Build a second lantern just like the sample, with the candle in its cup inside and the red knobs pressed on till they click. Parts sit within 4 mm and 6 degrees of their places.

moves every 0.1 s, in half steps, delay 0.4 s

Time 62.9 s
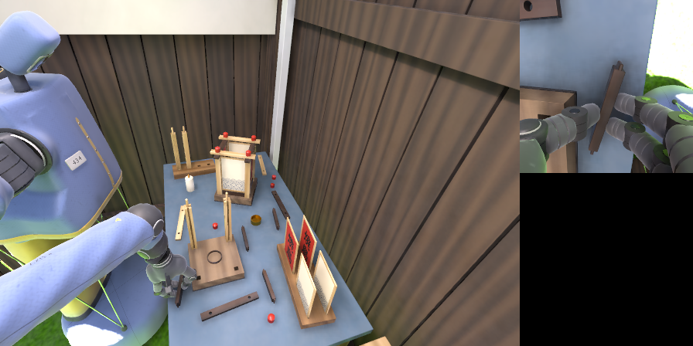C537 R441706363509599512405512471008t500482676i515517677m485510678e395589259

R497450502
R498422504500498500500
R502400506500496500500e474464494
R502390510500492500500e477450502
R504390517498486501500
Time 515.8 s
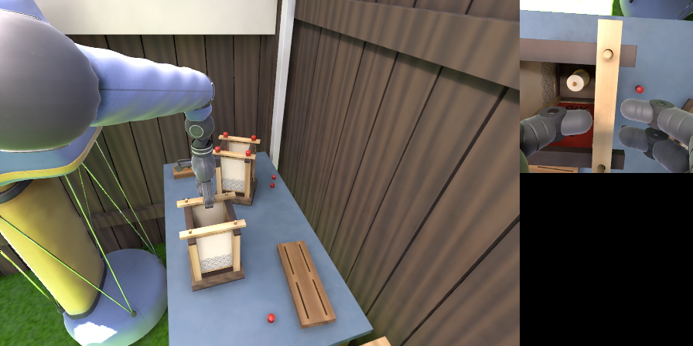C537 R462647407500600500471500596026t500474658i515523660m485523660e444522309

hold
hold
hold
hold
hold
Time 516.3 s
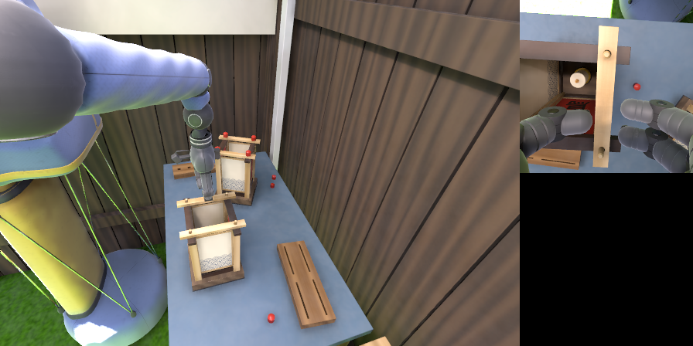C537 R462640407500600500471500596026t500474658i515523660m485523660e442519307

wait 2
Rt500498503i500503502m500503502
Rt500485514i500517513m500517513
Rt500461521i500541520m500541520
Rt500446515i500551515m500551515
Rt500455505i500544505m500544505
Rt500474498
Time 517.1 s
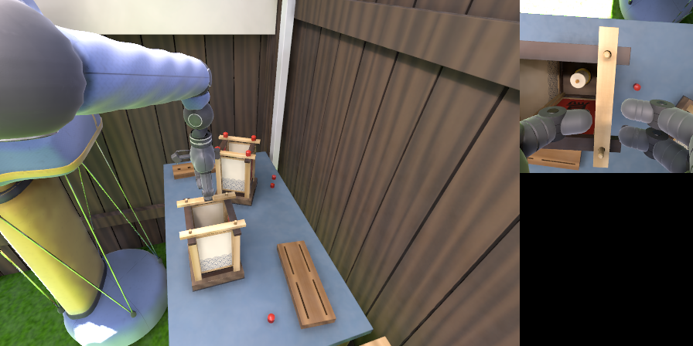C537 R462640407500600500471500596029t500473660i515525662m485525662e443519308

Rt500486497i500515498m500515498
hold
Ri500505499
hold
R497488502t500509500i500492500m500491500
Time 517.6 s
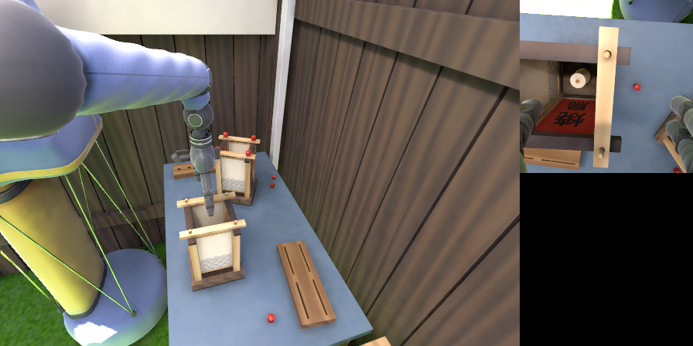C537 R462640407500600500471500596148t500413678i515584679m485584679e443519308

R498472504t500512500i500488500m500488500
R496464512t500511499i500489499m500489499
R497468524500502500500t500509499i500490499m500490499e504480512
R498476536t500507500i500489500m500489500e513480522
R499482540500502500500t500506500i500488500m500488500e517488525
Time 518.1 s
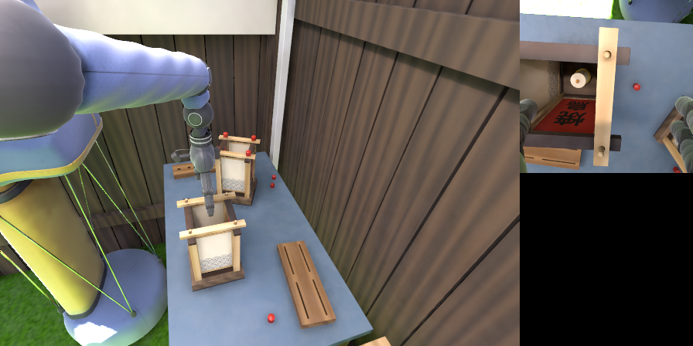C537 R462638407500600500471500596149t500413677i515585679m485585679e442518307

R498488543501502502500t500506500i500488500m500488500e518494526
R497494541501504502500t500507500i500489500m500488500e518496526
R497496541t500508500i500488500m500488500
R497498541502504499500t500508500i500488500m500488500
R498500543t500509500i500488500m500488500
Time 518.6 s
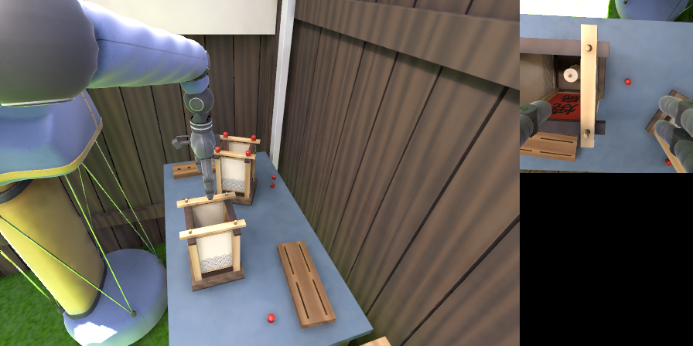C537 R462632414500600500472500596117t500427677i515567678m485567678e445513313

R498504543500502500500t500509500i500488500m500488500
R497510541501502502500t500509500i500488500m500488500
R497516538503504501500t500509500i500488500m500488500e519512523
R498522528t500510500i500488500m500488500e515512519
R497530517t500512500i500488500m500488500
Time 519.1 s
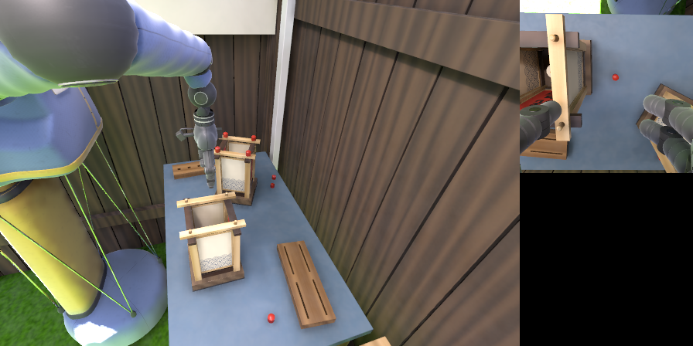C537 R462632425499600501475499597087t500439677i515549678m485549678e451511323

R496538508t500512500i500490500m500495500
R497538502t500512500i500495500m500495500
R497538499t500512500i500497500m500496500
R498538501t500512500i500498500
R497538502t500502499i500496499m500497499e507526500
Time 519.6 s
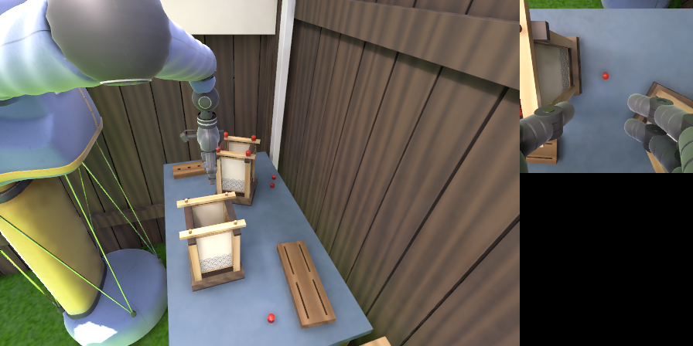C537 R462639433499600502477498597054t500455677i515531678m485531678e457514331

R497538502t500503500i500499500m500499500e507522503
R497538502t500503500i500498500m500498500
R496538501t500508499i500496499m500496499
R497536499t500501500i500500499m500499500
R498538501t500500501i500502500m500502500
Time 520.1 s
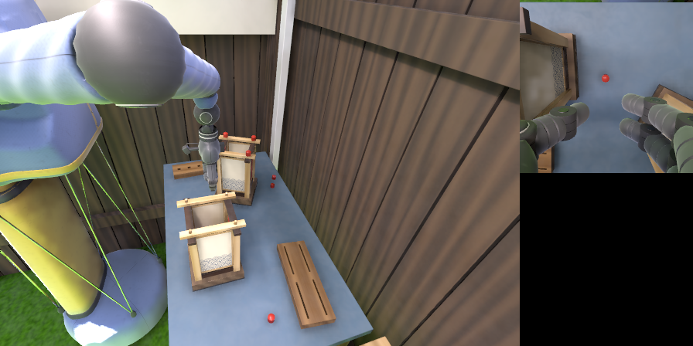C537 R462650433499600502477498597035t500468676i515526678m485526678e460521333

R497538502t500498501m500503501
R497538502
R497538502e506526505
R497538502
R498538501
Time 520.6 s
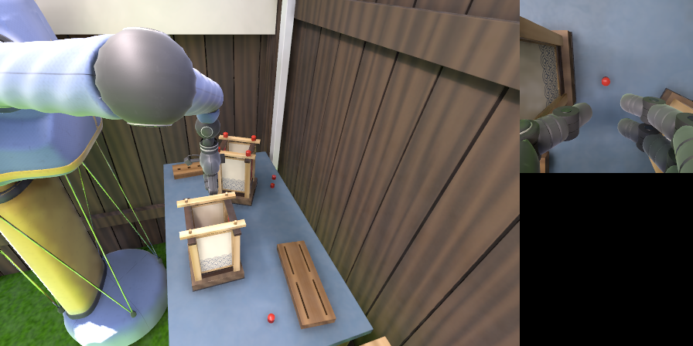C537 R462661433499600502477498597031t500472677i515525677m485525678e463528334

R497538499
R497538499
R498536501
R497538502e505522507
R497538502e505522507
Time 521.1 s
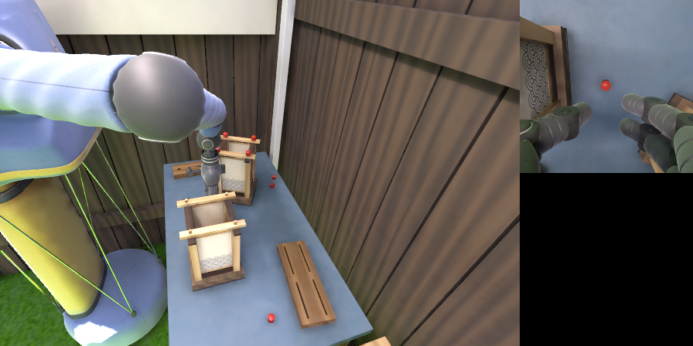C537 R462673433499600502477498597032t500472677i515526678m485526678e465535336

R497538502
R498536501
R497538499
R497538499
R497538502
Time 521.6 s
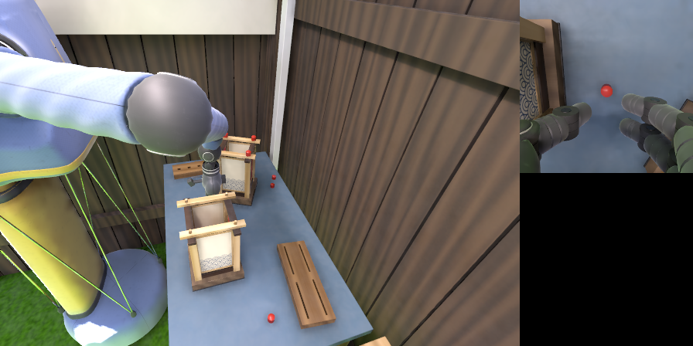C537 R462684433498600502477498597032t500472677i515526678m485526678e467542338

R497536502
R497526499
R497510499
hold
hold
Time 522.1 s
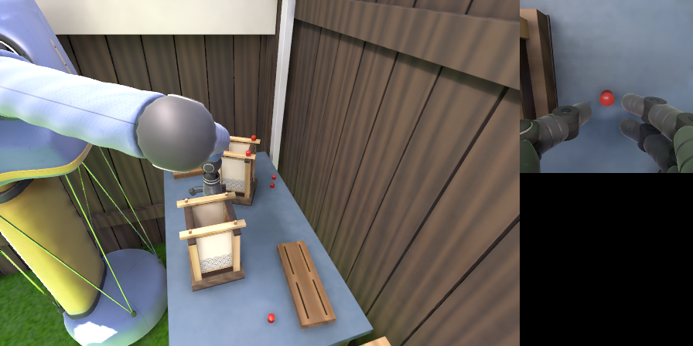C537 R461695433498600502477498597032t500472677i515526678m485526678e468550340

R498518501499500498500e503508508
R499540503
R499542503
R497530502
R498514501
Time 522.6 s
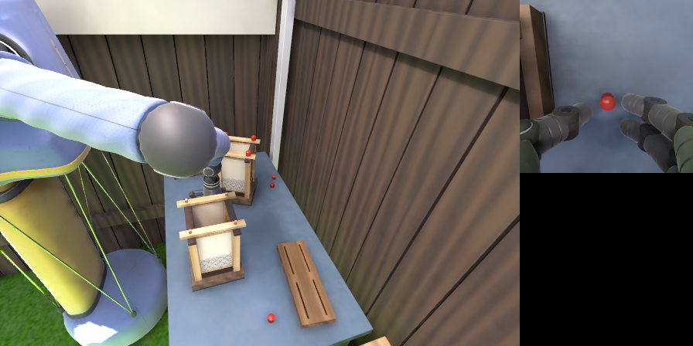C537 R461698433499600502477498597032t500472677i515526678m485526678e468553340

hold
hold
hold
Rt500505500i500497501m500495500
Rt500506500i500496501
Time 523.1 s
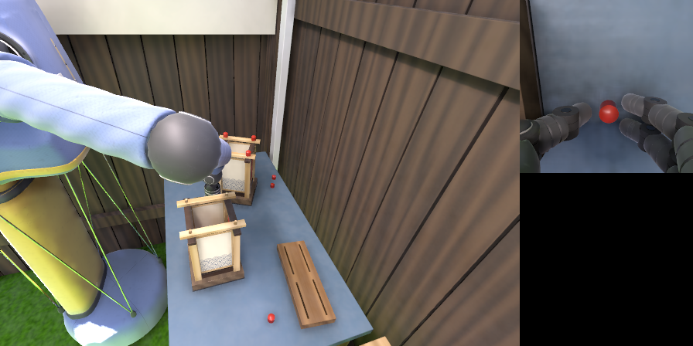C537 R462707433499600502477498597032t500472677i515526678m485526678e469559343

Rt500506500i500495500m500495500
Rt500506500i500494500m500495500
Rt500506500i500494500m500495500
Rt500506500i500494500m500495500
Rt500506500i500494500m500494500
Rt500501500i500499500m500498500
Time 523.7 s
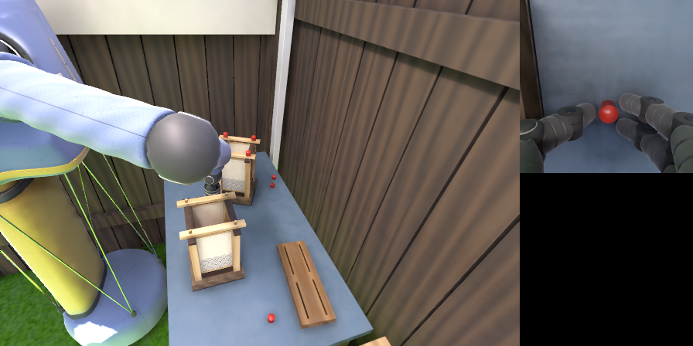C537 R462707433499600502477498597021t500478677i515522678m485522678e468559343

Rt500506497i500495498m500496498
Rt500511494i500492496m500493496
Rt500515493i500489495m500490495
Rm500490496
Rt500512495
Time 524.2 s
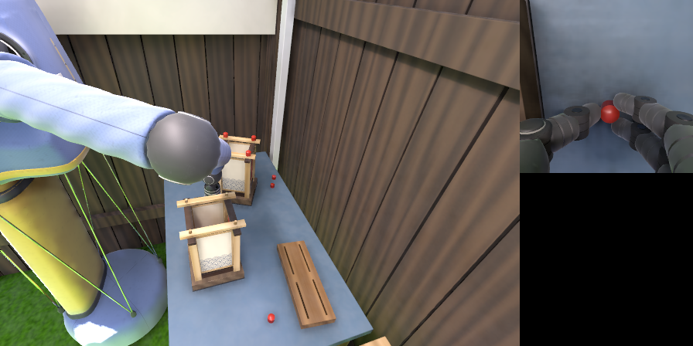C537 R462706433499600502477498597012t500483678i515517679m485517679e468559343

Ri500491497
hold
R497494502
R497474502
R498450501
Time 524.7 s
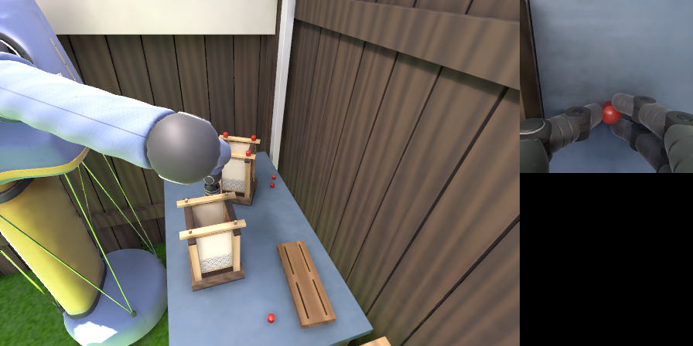C537 R462707433499600502477498597008t500485676i515515677m485516677e468559343

R498422501e495450482
R498400501e493436483
R499390503e490432482
R498390501e487432482
R499388503e486428483
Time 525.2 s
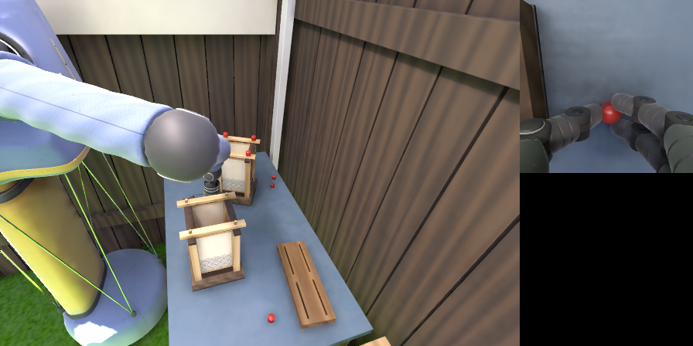C537 R462701433499600502477498597008t500485676i515515677m485516677e468556341

R498390501e483432483
R497390499e478434476
R495390496e476434476
R486396480e468440464
R479402463498498501500e456446443
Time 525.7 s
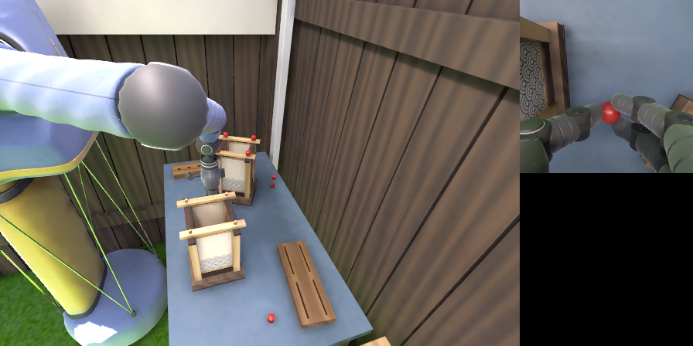C537 R462673433500600502477498597008t500485676i515515677m485516677e465536336

R473414443498496501500e444458427
R465424429498496501500e435472414
R460440421498496501500e428484407
R456456416498494501500e423496407
R458480419498494501500e427514412
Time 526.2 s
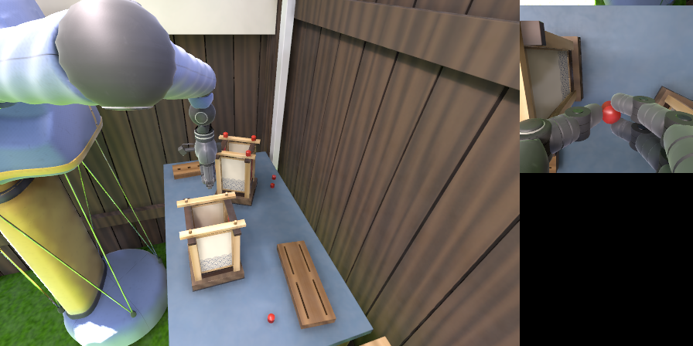C537 R459645428500600502476498597008t500485676i515514677m485516677e457519327

R464502430e437528424
R476520458498498504500e465528454
R490524485
R498516501
hold
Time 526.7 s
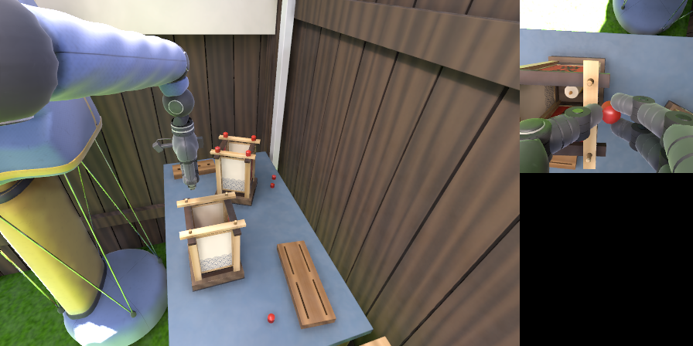C537 R450631406501600502472498596007t500485676i515514677m485516677e437515303

R497496502499500498500
R494496499
hold
hold
hold
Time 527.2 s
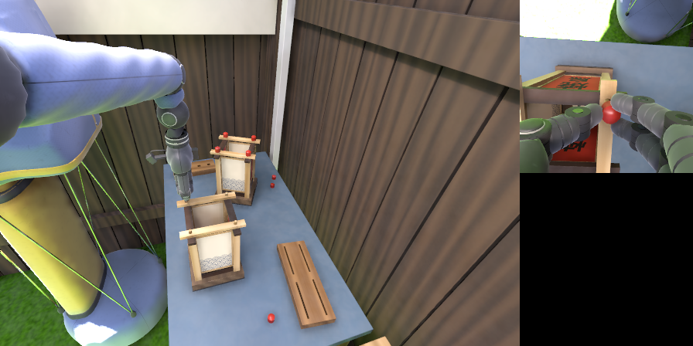C537 R447636401499600502471498596007t500485676i515514677m485516677e434519298

R501498504
hold
hold
hold
R496500501
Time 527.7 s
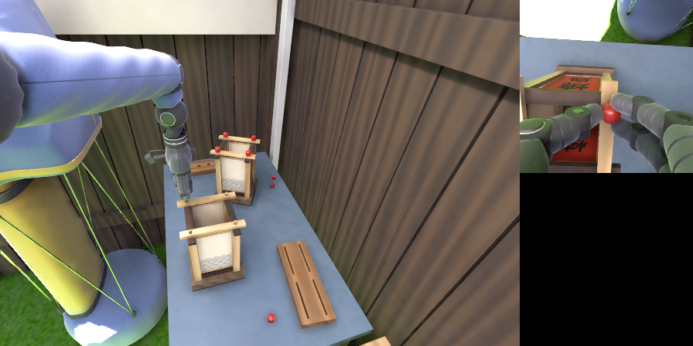C537 R447636400499600501471498596007t500485676i515514677m485516678e434519298

R497504499
R497506499
R497504499
R497502502
R497504502
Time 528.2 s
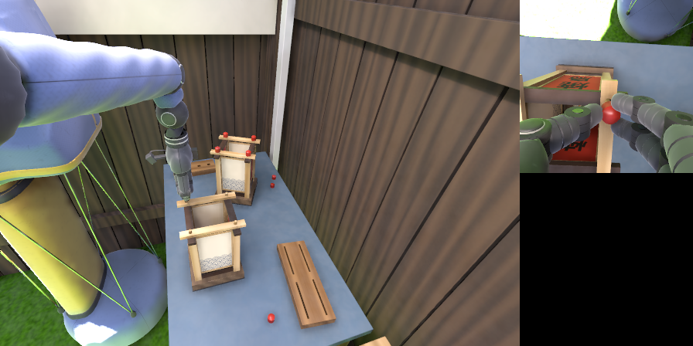C537 R447636401499600501471498596008t500485676i515515678m485516678e434519298

R497504502
R497506502i500492497m500489496
R497506502
R497506502
R497504502
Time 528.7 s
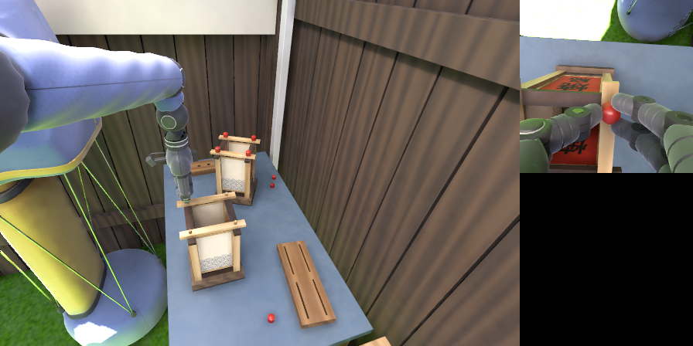C537 R447638400499600501471498596008t500485676i515515678m485516678e435520298

R497504502
R498504501
R497496502
R497496502
hold
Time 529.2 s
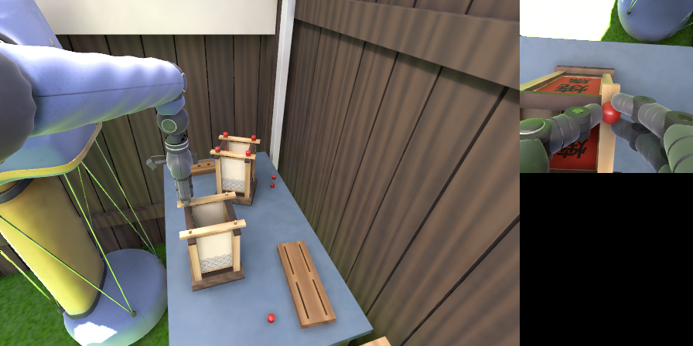C537 R447640400499600501471498596008t500485676i515515678m485516677e435522298

hold
hold
hold
R498500501
R498502501t500519491i500486494m500483493
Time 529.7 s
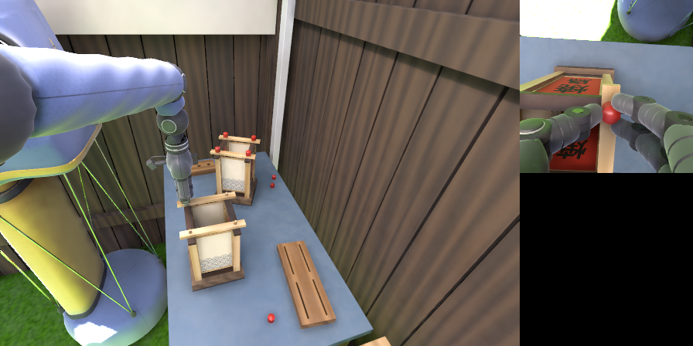C537 R447641400499600502471498596008t500485676i515515677m485516677e435522298

R497506502t500527486i500479491m500476489
R497508502t500528485m500476489
R498512501
R498514501
R497514502
R497516502t500528485i500479491m500478491
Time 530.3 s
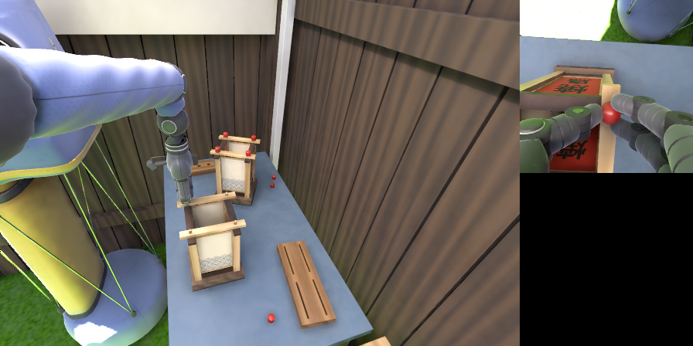C537 R447641400499600502471498596007t500486676i515514677m485516677e435522298

R497514499
R497510499
R496502501
R497496502
R497496502
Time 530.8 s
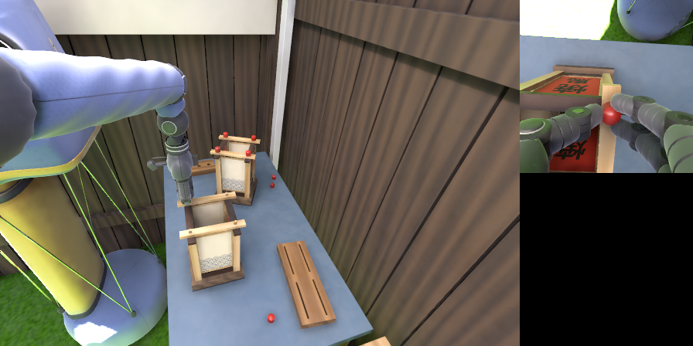C537 R447641400500600502471498596006t500486675i515514677m485516677e435523298

hold
hold
hold
R497496502
hold
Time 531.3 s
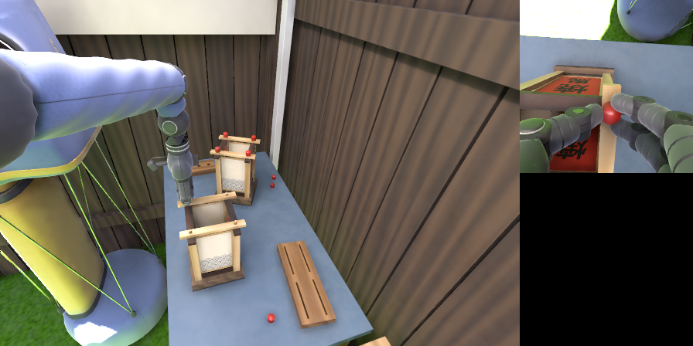C537 R447641400499600502471498596006t500486675i515514677m485516677e435523298

R496494501
hold
hold
hold
Rt500515494i500489496m500488496
Rt500501500i500499500m500499500
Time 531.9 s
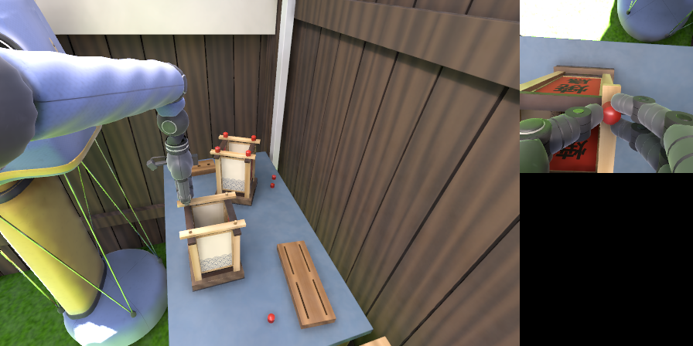C537 R447641400499600502471498596006t500486675i515514677m485516677e435523298

Rt500499500i500501500m500501500
Rt500498499i500503500m500503500
Rt500497499i500504500m500504500
Rt500494500i500506500m500505500
Rt500493500i500506500m500506500
Rt500495501m500503500
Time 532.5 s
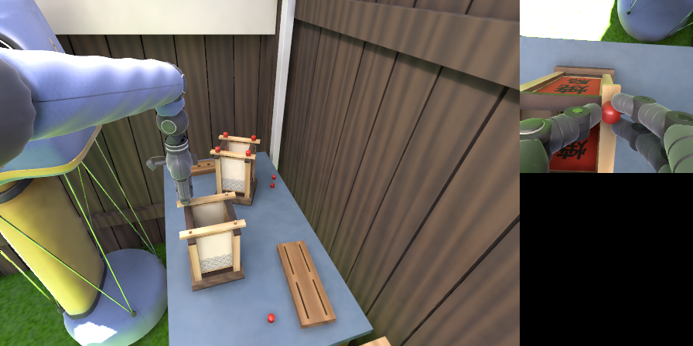C537 R447641400499600502471498596010t500484676i515515678m485517678e435523298

Rm500501500
hold
hold
hold
R497476502t500497500i500503500m500503500
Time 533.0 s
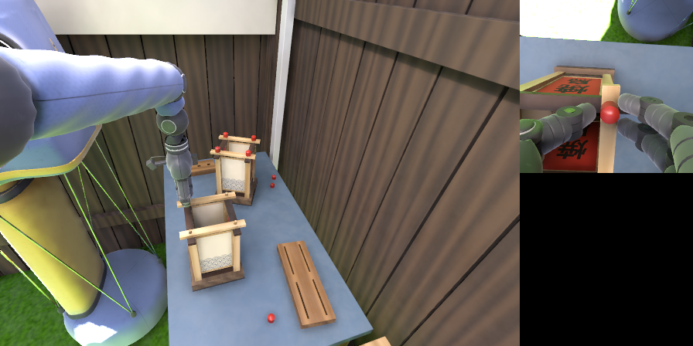C537 R447641400499600501471498596024t500476676i515523678m485524678e435523298

R500452500
R512432489500504500500t500497500e466474475
R529426475500508500500e456476468
R554444455500514500500e451496458
R573472437498518501500e457508462
R582494428498520501500e461500469
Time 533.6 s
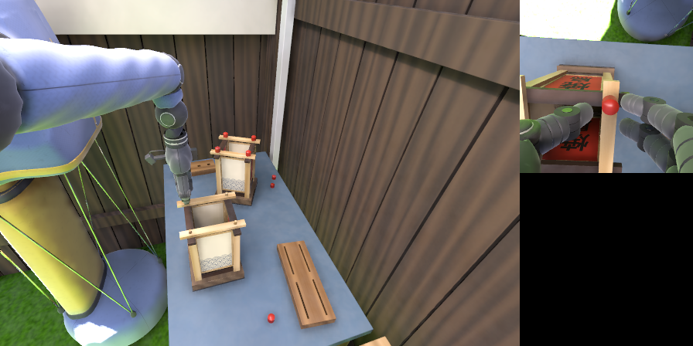C537 R447634399500600502471498596030t500473677i515526678m485526678e434521297

R581506431500520500500e468504476
R581514431499520498500e478516479
R578522434498520497500e487522485
R575530436498520497500e493522490
R570536439499518498500e500534493
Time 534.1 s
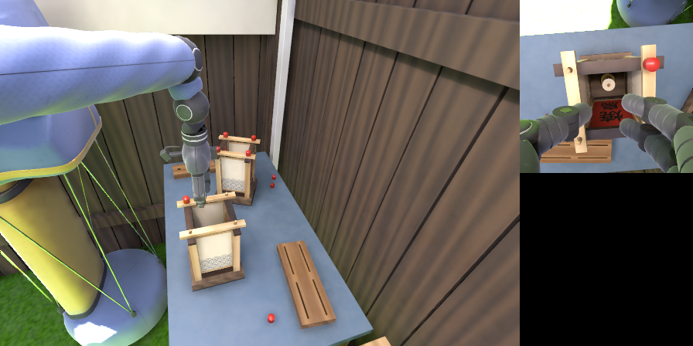C537 R465625384499600503486497599032t500472677i515526678m485527678e422517288

R568544440499518498500
R568552440498518497500
R567560442498518497500
R564568445498516497500
R558574450498514497500
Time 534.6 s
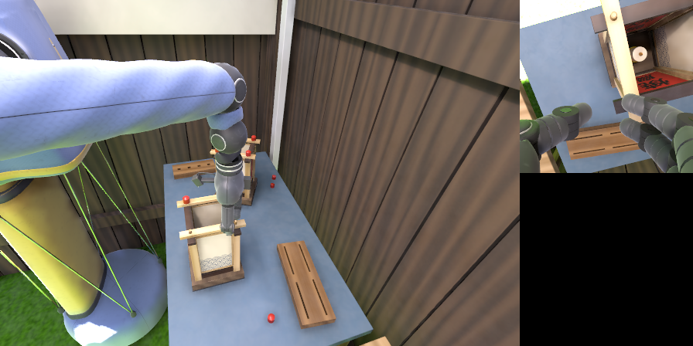C537 R487633367499600503504497600032t500472677i515526678m485527678e419522285

R553580453499514498500e525524514
R547588460499512498500
R542592466498510497500
R531600471499508496500
R524602476499508496500e528542519
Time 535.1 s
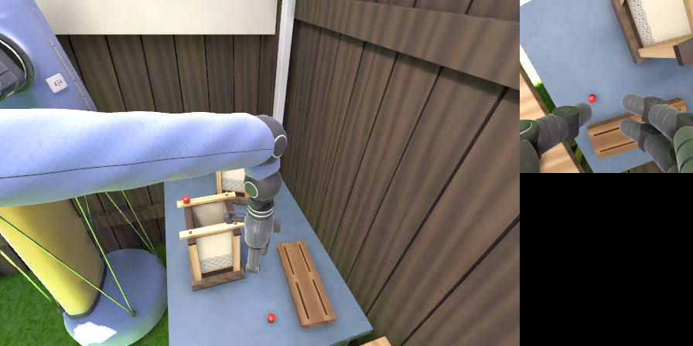C537 R505652352499600503519498598032t500472677i515526678m485527678e424530286

R519604482e535540526
R515604490499504496500
R505594494e519560516
R499574498
R497540502e500550500
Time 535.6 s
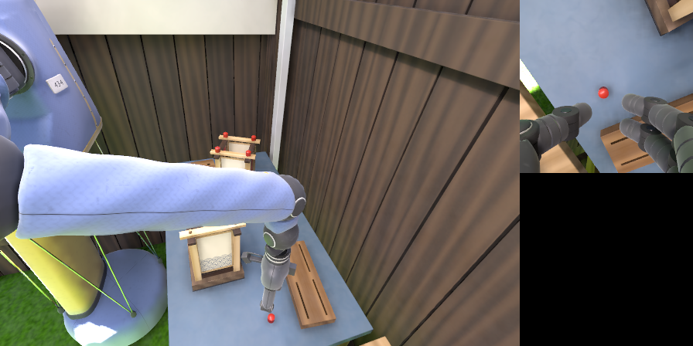C537 R515678343499600502527498596032t500472677i515526678m485527678e432539292

Re499532498
R496502501500500500500
hold
hold
hold
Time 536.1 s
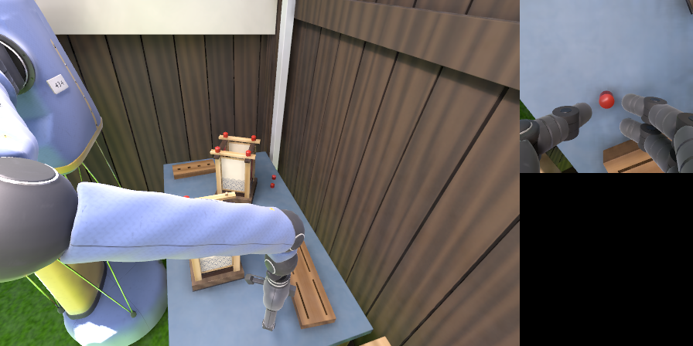C537 R517697341500600502529498596032t500472677i515526678m485527678e436551295

hold
R497518502
R497538502499502498500
R496540501
R497530499
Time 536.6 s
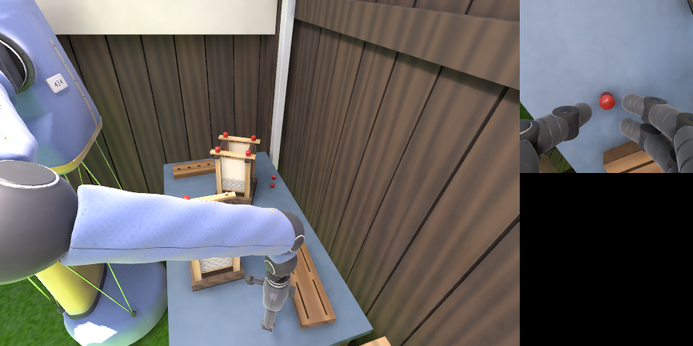C537 R517698342500600502529498596032t500472677i515526678m485527678e436552295

R498514501
hold
hold
hold
Rt500504500i500497500m500496500
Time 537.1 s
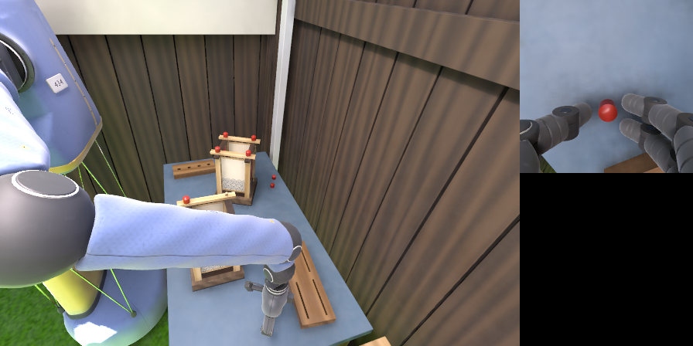C537 R517707341500600502530498596032t500472677i515526678m485527678e438556297

Rt500505500i500496500m500495500
Rt500505500
Rt500505500i500496500m500495500
Rt500505500i500496500m500495500
Rt500505500i500496500m500495500
Rt500505500i500496500m500495500
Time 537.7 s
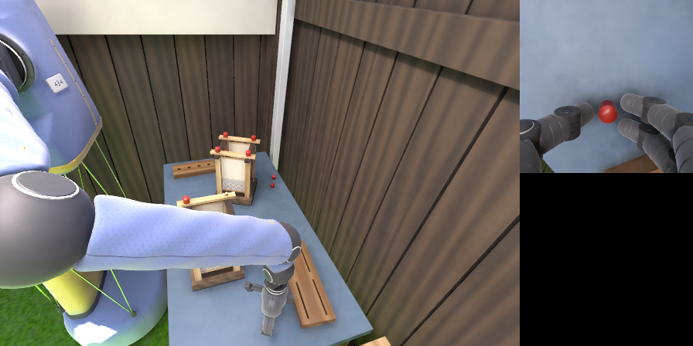C537 R517707342501600502530498596027t500475677i515524678m485524678e438557297

Rt500505500i500496500m500495500
Rt500500499i500501500m500499500
Rt500505498i500497499m500497499
Rt500510496i500493498m500493497
Rt500512495i500491497m500492496
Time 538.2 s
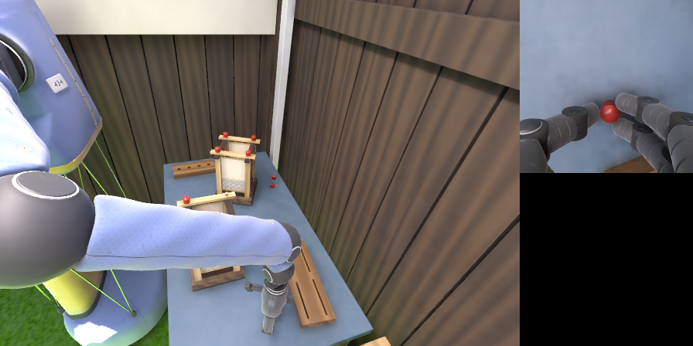C537 R517707342501600502530498596014t500482677i515519678m485517678e438557297

Rt500510496
Rt500511496i500490497m500492497
hold
Ri500490496
Ri500489496
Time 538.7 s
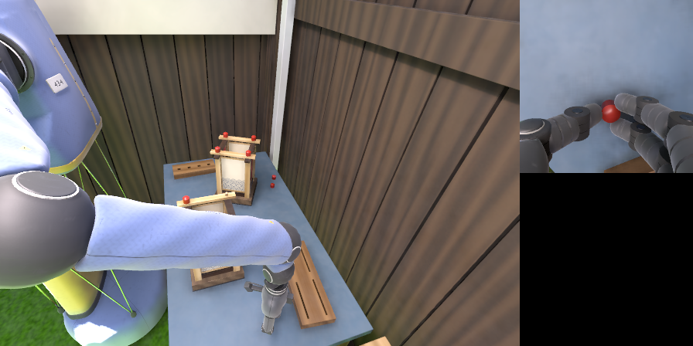C537 R517707342501600502530498596010t500485676i515518678m485515678e438557297

R497494499t500511495m500492497
R497476499t500512495
R497452502
R492426506500498500500e488470486
R486406507500496500500e482458481
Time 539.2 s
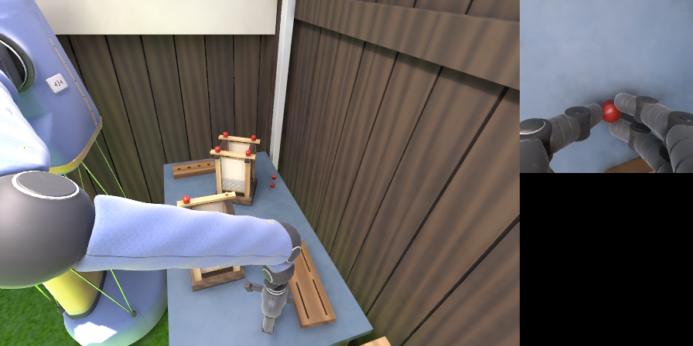C537 R517707342501600502530498596009t500485676i515518678m485515677e438557297

R478398510500494500500
R470400513499492503500
R462406519499490503500
R459404521499490503500
R453408523499488503500e472472481
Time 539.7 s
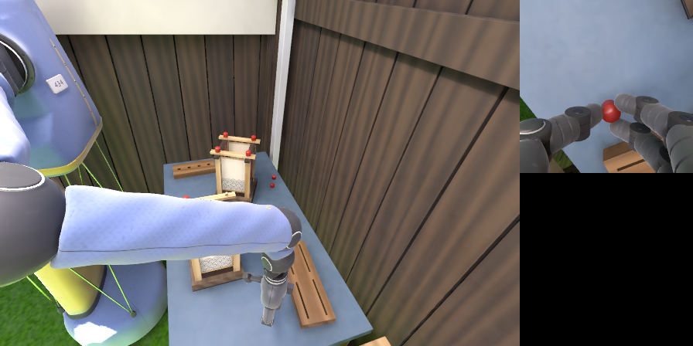C537 R515692342501600502528497596008t500485676i515518678m485515677e433550293

R448412527499486503500e473470482
R442414528499484503500e468478478
R440416532499482503500e469478480
R432422532499482503500
R432424535499482503500
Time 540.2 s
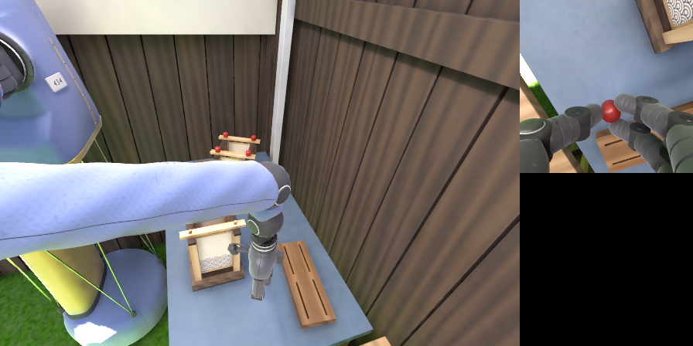C537 R506667346501600502519498598008t500485676i515518678m485514677e424541285

R429430535499480503500
R426434537499478503500
R421438540501478504500i500488495
R419444542501478504500e480484489
R415454542499476503500e479470490
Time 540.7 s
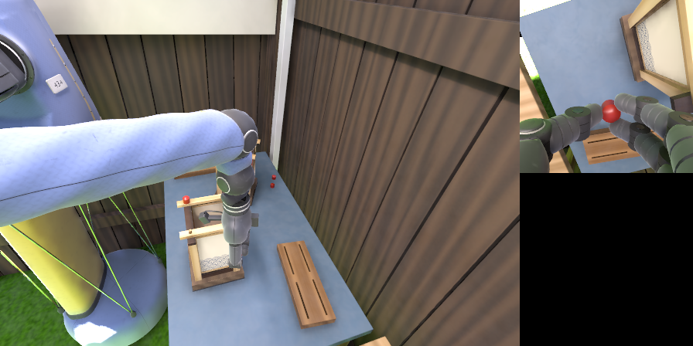C537 R489645354502600502503498600008t500485676i515518678m485515677e414536279

R413468543499476503500e484476494
R424500538499480503500e489492495
R445530529499484503500
R468538517
R487528506
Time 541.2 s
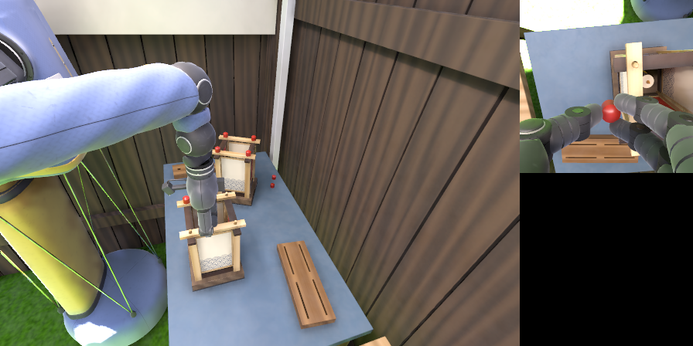C537 R468630364501600502482498598008t500485676i515518678m485514677e407531275

R496514501
hold
R495496503
hold
hold
